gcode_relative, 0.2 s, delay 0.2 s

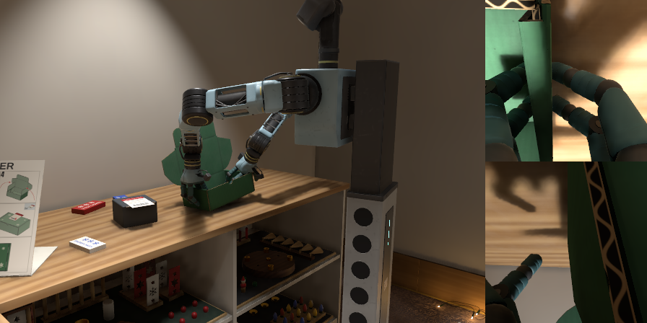R 474 -138 824, 56 -19 -81, 25 97 -5, 112, tips 18 -89 117, 19 71 126, -19 44 131, -19 -34 132. L 513 117 791, 1 0 -100, 21 98 1, 5, tips 18 -9 126, 19 -30 131, -19 -32 132, -19 -11 125. Base. Camera -421 1332 1230, 50 -85 -18, -86 -51 0

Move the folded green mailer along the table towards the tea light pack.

T1 G91 G1 X0.4 Y-0.5 Z-7.3
T1 M100 (index) 0.0 6.8 -3.1
T2 G91 G1 X0.8 Y2.5 Z0.4 A0.0 B0.0 C0.0 S0.0
